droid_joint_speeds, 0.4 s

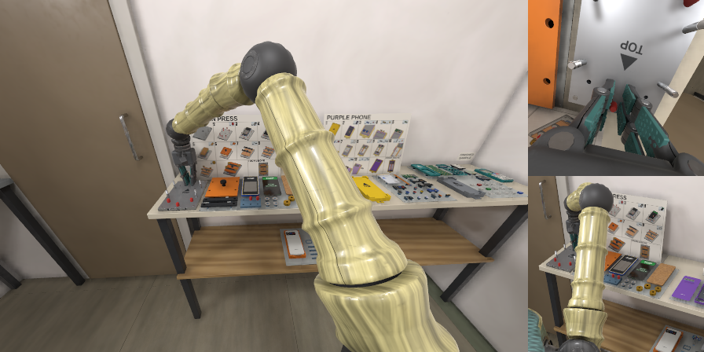R joints 134 9 20 75 -23 -64 50, 894 -171 31, 1 0 -100, 52 85 0, 16. Torso joints 408. Base. Head -35 28. Camera 125 -52 432, 72 -50 -48, -57 -82 0

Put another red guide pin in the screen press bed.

[0.18, 0.03, -0.01, 0.07, 0.00, -0.08, -0.01, 0.86, -0.001, 0.000, 0.000, 0.000, 0.00, 0.00]
